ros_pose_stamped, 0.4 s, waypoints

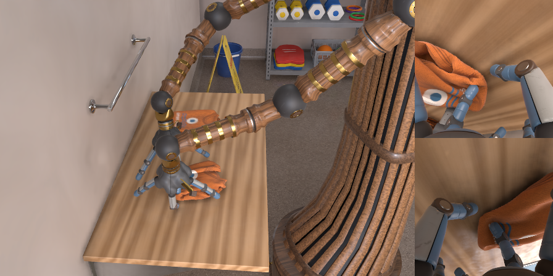R 719 -120 25, -5 24 -97, -21 95 24, 39, tips 0 -29 179, 146 0 157, 0 30 179, -146 0 157. L 741 39 25, -8 -23 -97, 32 92 -24, 39, tips 0 29 179, 146 0 157, 0 -29 178, -146 0 158. Base. Camera 891 1173 1080, -19 -80 -57, -97 25 -3
right_pose: {position: {x: 0.7193, y: -0.1203, z: 0.0248}, orientation: {x: 0.108, y: -0.987, z: -0.121, w: 0.012}}
right_gripper: {position: 0.0390}
right_thumb: {thumb_x: 0.0000, thumb_y: -0.0288, thumb_z: 0.1787}
right_index: {index_x: 0.1462, index_y: -0.0001, index_z: 0.1574}
right_middle: {middle_x: -0.0001, middle_y: 0.0298, middle_z: 0.1787}
right_ring: {ring_x: -0.1462, ring_y: 0.0001, ring_z: 0.1572}
left_pose: {position: {x: 0.7412, y: 0.0391, z: 0.0248}, orientation: {x: -0.164, y: -0.979, z: 0.119, w: 0.020}}
left_gripper: {position: 0.0390}
left_thumb: {thumb_x: 0.0000, thumb_y: 0.0294, thumb_z: 0.1786}
left_index: {index_x: 0.1458, index_y: -0.0003, index_z: 0.1573}
left_middle: {middle_x: 0.0001, middle_y: -0.0292, middle_z: 0.1784}
left_ring: {ring_x: -0.1458, ring_y: 0.0001, ring_z: 0.1577}
base: {forward: 0.0000, left: 0.0000, turn_left: 0.000}

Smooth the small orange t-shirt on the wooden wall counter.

right_pose: {position: {x: 0.7189, y: -0.1198, z: 0.0225}, orientation: {x: 0.108, y: -0.987, z: -0.122, w: 0.013}}
right_gripper: {position: 0.0413}
right_thumb: {thumb_x: 0.0000, thumb_y: -0.0313, thumb_z: 0.1791}
right_index: {index_x: 0.1465, index_y: -0.0001, index_z: 0.1575}
right_middle: {middle_x: -0.0001, middle_y: 0.0304, middle_z: 0.1787}
right_ring: {ring_x: -0.1460, ring_y: 0.0001, ring_z: 0.1566}
left_pose: {position: {x: 0.7406, y: 0.0384, z: 0.0211}, orientation: {x: -0.164, y: -0.979, z: 0.120, w: 0.020}}
left_gripper: {position: 0.0405}
left_thumb: {thumb_x: 0.0000, thumb_y: 0.0301, thumb_z: 0.1793}
left_index: {index_x: 0.1455, index_y: -0.0003, index_z: 0.1578}
left_middle: {middle_x: 0.0001, middle_y: -0.0302, middle_z: 0.1789}
left_ring: {ring_x: -0.1457, ring_y: 0.0001, ring_z: 0.1577}
